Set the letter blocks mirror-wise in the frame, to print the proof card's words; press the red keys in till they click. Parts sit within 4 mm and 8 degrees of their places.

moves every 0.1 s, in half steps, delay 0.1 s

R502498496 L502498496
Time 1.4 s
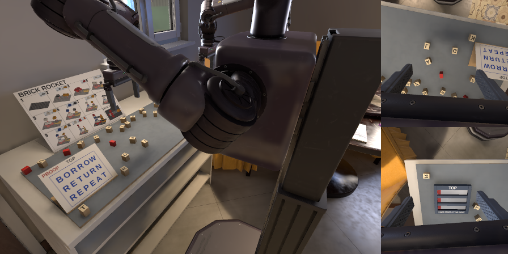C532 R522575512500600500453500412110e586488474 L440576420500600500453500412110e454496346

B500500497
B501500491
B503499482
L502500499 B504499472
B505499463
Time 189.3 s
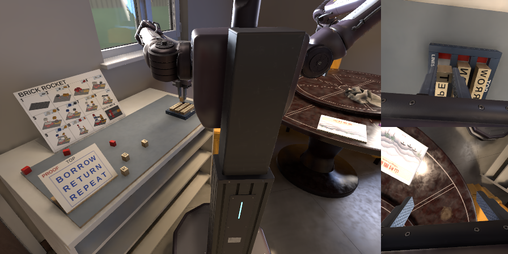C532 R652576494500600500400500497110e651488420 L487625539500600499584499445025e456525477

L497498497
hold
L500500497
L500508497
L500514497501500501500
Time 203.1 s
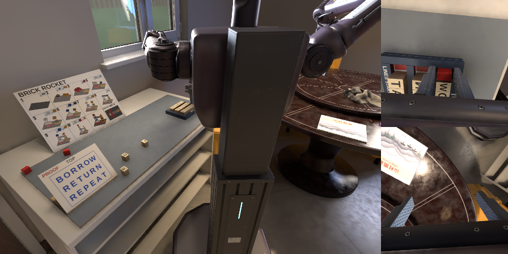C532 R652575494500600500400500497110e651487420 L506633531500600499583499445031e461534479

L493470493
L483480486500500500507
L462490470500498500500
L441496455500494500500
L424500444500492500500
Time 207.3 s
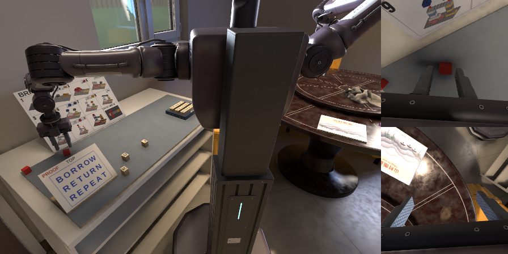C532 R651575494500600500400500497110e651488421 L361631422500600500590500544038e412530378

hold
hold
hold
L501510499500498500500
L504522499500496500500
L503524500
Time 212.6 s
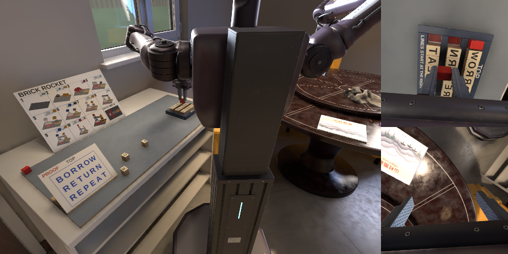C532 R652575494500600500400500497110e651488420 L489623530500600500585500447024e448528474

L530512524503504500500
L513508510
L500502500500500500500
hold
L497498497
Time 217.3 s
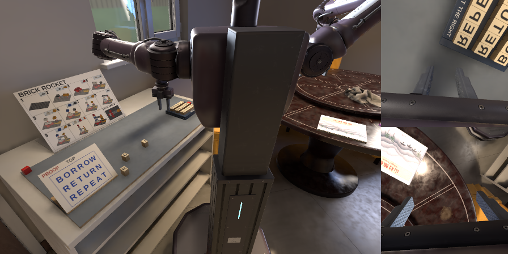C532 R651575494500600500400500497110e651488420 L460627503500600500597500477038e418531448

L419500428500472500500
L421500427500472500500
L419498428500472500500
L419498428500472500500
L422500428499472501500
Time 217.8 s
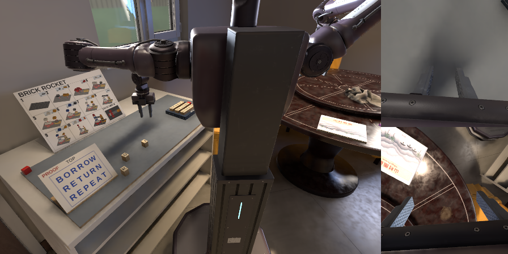C532 R651575494500600500400500497110e651488420 L437627483500600501600499505038e407534420

L422500428499472501500e500518407
L422500428500470500500e506522409
L422500428500470500500e510514417
L421498427500472500500e513496428
L421500427499472501500e513476436
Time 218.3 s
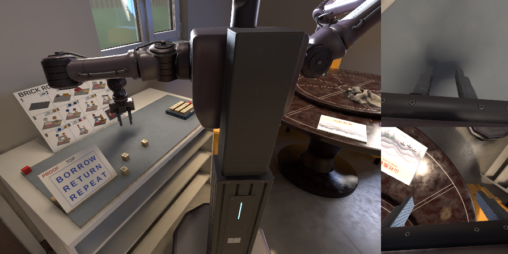C532 R651575494500600500400500497110e651488420 L415627464500600501595499532038e407539393

L422500428499470501500e514468446
Re500498503 L421498429500472500500e515464456
L421498429500472500500e515462462
L422498428500472500500e514468472
L421498429500472500500
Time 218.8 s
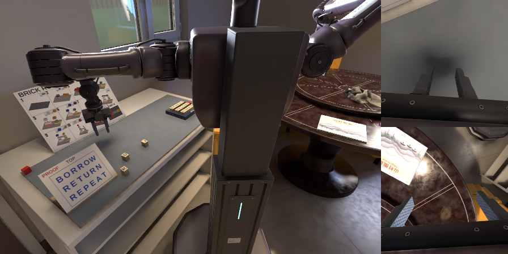C532 R651575494500600500400500497110e651488420 L391627442501600500581500559038e413529376

L421498429501470501500
L422500428501470501500
L422500425499472501500
L424498427499472501500e500502500
L424498429500472500500e497510503
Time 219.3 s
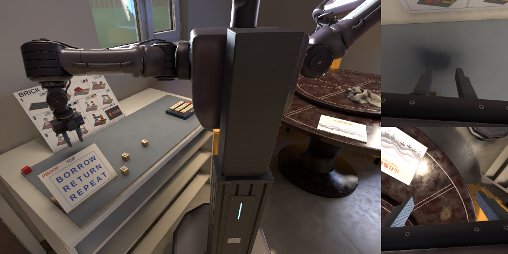C532 R651575494500600500400500497110e651488421 L368627422500600500561500579038e415527373

L422498428500474500500
L422500428499476501500
L422500428499480501500
L426502432500484500500
L431506436501488501500
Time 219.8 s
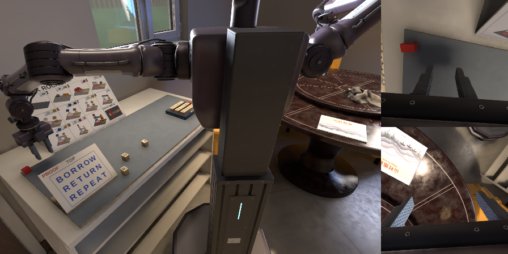C532 R651575494500600500400500497110e651488421 L349628404501600500543500590038e412529378

L449510452500492503500
L467512468499494501500
L484506484
L497500494
hold
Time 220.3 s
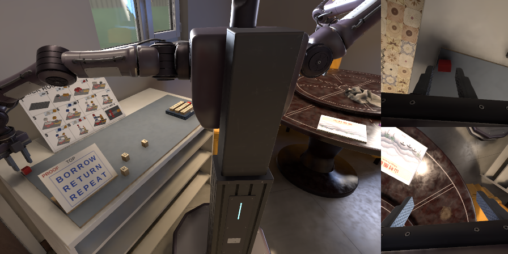C532 R651575494500600500400500497110e651488421 L336630394501600500536499593038e408534390

hold
hold
hold
L503498500
L506498500
hold
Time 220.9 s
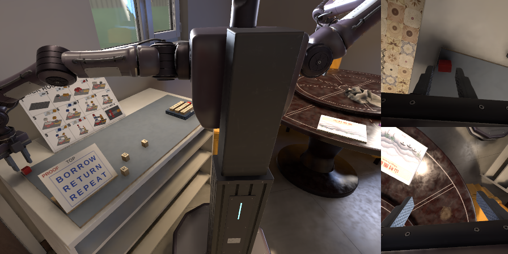C532 R651575494500600500400500497110e651488421 L337630394500600500536500593038e408533389

hold
hold
L500510500501498501500
L500522500500496503500
L501524499
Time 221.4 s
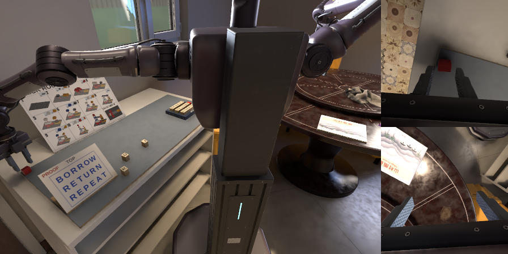C532 R651575494500600500400500497110e651488421 L337632393500600500535500594038e408534389

L501518499
L501508499
hold
L503498497
L503498497500500500462
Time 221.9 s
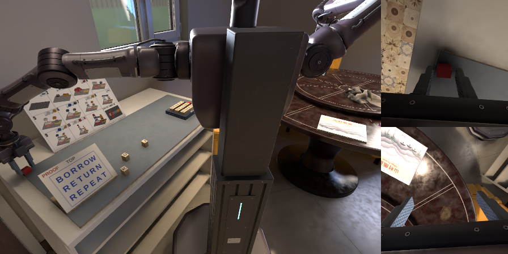C532 R651575494500600500400500497110e651488421 L337636394499600500535500594038e408535390

hold
hold
hold
hold
hold
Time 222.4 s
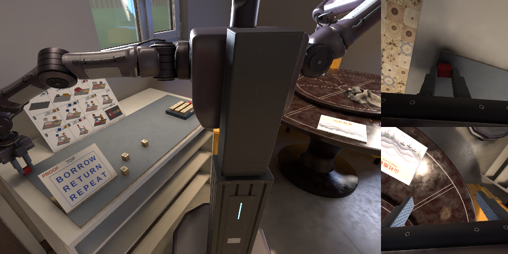C532 R651575494500600500400500497110e651488421 L337636394499600500535500594024e408535390

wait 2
L501482499
L501462499
L506446500
L511440506501498499500e504482479
L528458523501496499500
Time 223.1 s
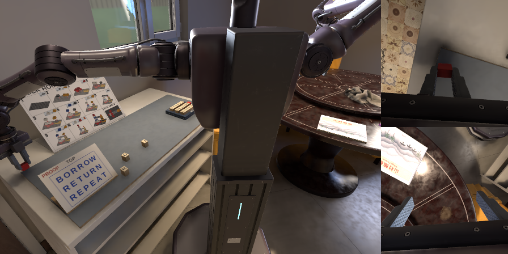C532 R651575494500600500400500497110e651488421 L337627394499600500535501594024e409531386

L545482542500496500500
L561492558500494500500
L572496569500490500500
L578498572500488500500
L579498573501486499500e510490482
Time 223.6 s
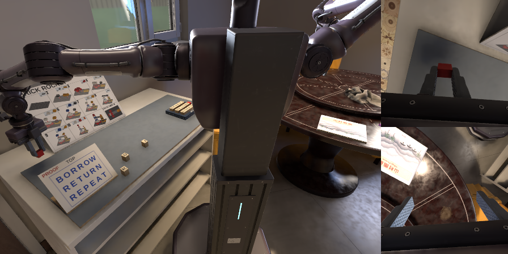C532 R651575494500600500400500497110e651488421 L352623408499600500528501596024e414528374

L579500573501482499500e504482496
L578500575501480499500e500490503
L576498573501478499500e497500506
L576498571500478500500e493496516
L578500572500478500500
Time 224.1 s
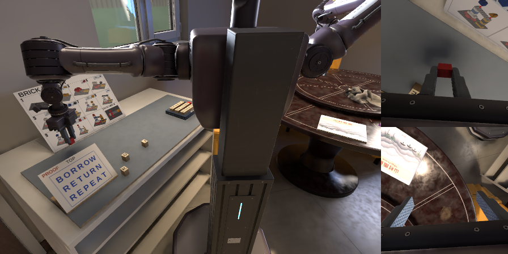C532 R651575494500600500400500497110e651488421 L371623427499600500512500599024e414526374

L579500573501476499500
L578498575501476499500
L578498572500476500500e483524537
L575498572500476500500e482526547
L575498572500478500500e482522555
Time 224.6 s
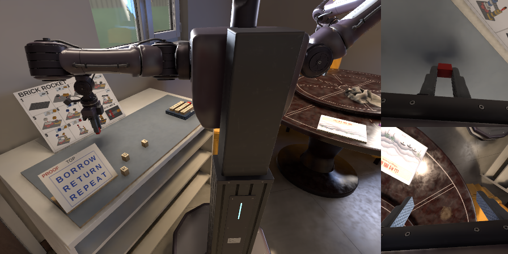C532 R651575494500600500400500497110e651488421 L393623448499600500490500600024e411529381

L578500572500478500500
L576500573501476499500
L576498573501476499500
L578498572500476500500
L578498572500476500500
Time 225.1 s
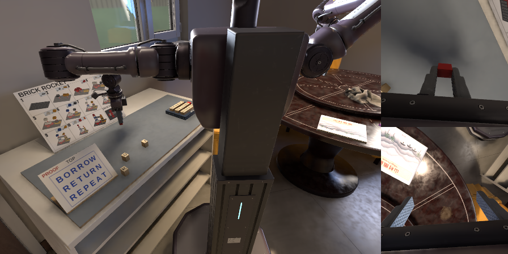C532 R651575494500600500400500497110e651488420 L414623469500600500468500595024e406534399

L576498573500478500500
L575498572500478500500
L575498572501476499500
L576500571501476499500e523504596
L578500572500476500500e533492603
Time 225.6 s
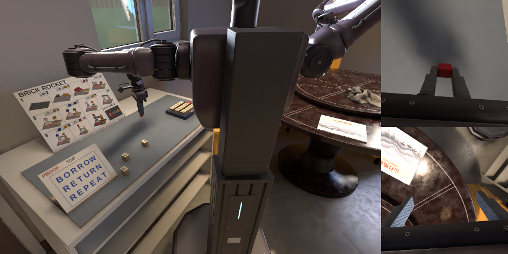C532 R651575494500600500400500497110e651488420 L435623489500600500448500586024e408539424

L576496573500476500500e540486599
L576498571500478500500e547476598
L575498572501478501500e557468593
L575498572503478500500e571464590
L575498572501480499500e578466586
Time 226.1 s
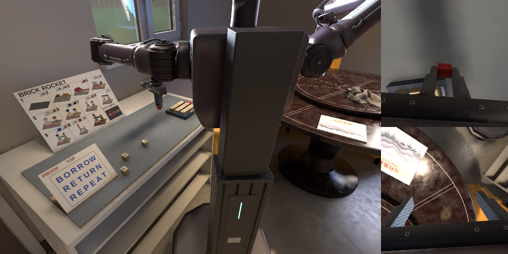C532 R651575494500600500400500497110e651488420 L458623512499600499429500570024e424532455

L575498572501482499500e582476579
L575498572500484500500e591484573
L574500571500488500500e595498566
L571500568503490500500e596512556
L565500562503492500500
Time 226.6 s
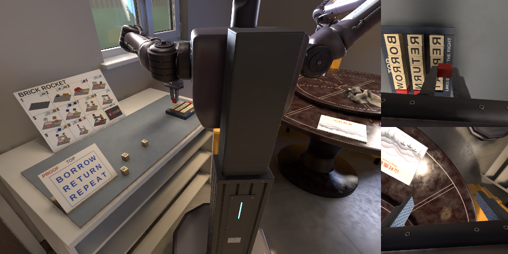C532 R651576494500600500400500497110e651488420 L477623531500600499420500560024e443528471

L547508544501494499500
L530510527
L513508510
hold
L497498497
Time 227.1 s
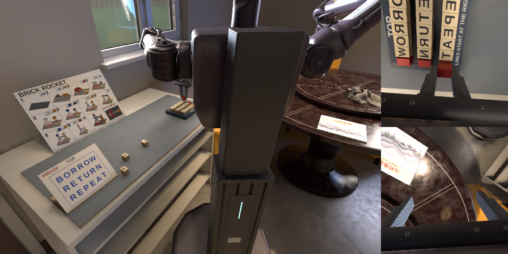C532 R652575494500600500400500497110e651488420 L489625542500600500417500556024e459531478

hold
hold
hold
L496500496
L494500497
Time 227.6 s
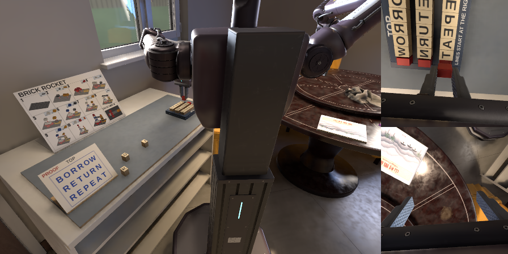C532 R652575494500600500400500497110e651488420 L489625542500600500417500556024e459531478

L494498497
hold
hold
hold
L500508494499498501500
L500518494
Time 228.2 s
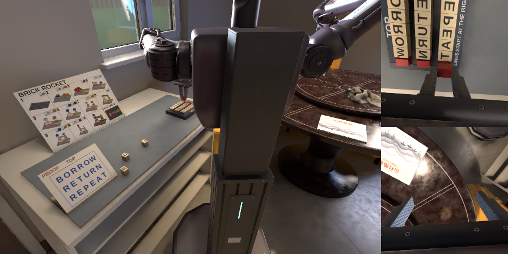C532 R652575494500600500400500497110e651488420 L488625542500600500417500556024e458531478

L499522496
L499520496
L499514496
L499510499
L499510499
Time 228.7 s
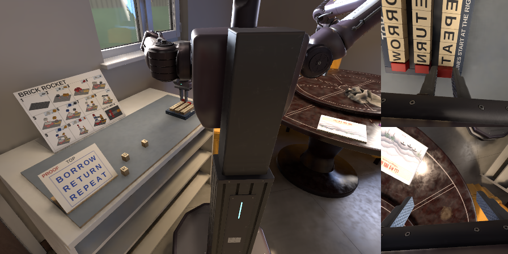C532 R652575494500600500400500497110e651488420 L489630542499600499417500555024e460534479

L500510497
L499508499
L499506499
hold
hold
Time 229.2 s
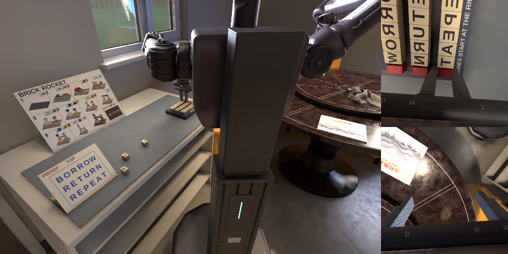C532 R652575494500600500400500497110e651488420 L489633542499600499417500555024e461536479

L500500497501500499510
L500500497501500499507
L499500496500500500500
hold
hold
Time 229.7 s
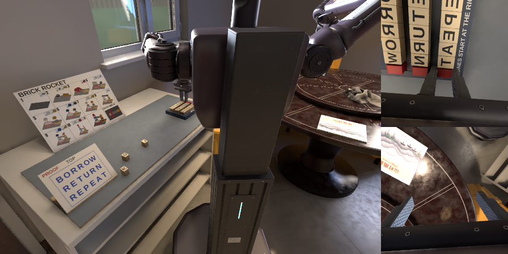C532 R652575494500600500400500497110e651488420 L489633542499600499417500555031e460536479

hold
L499490499
L499472499
L500464497
L501468493
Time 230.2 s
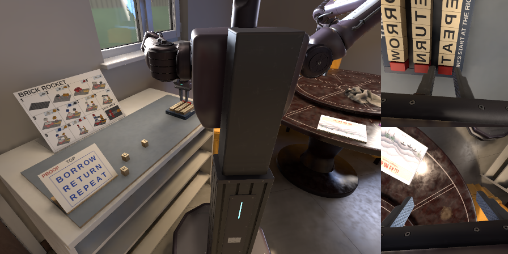C532 R652575494500600500400500497110e651488420 L489629542499600500417500555031e460535479

L513478484
L532490476
L551498463500500500469
L562500455e506496503
L558502456
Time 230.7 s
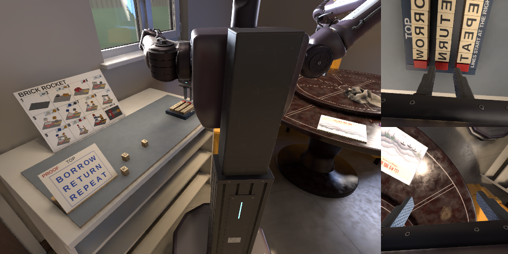C532 R652575494500600500400500497110e651488420 L500626535499600500417500555031e459532478

L540508469
L521510482
hold
hold
hold
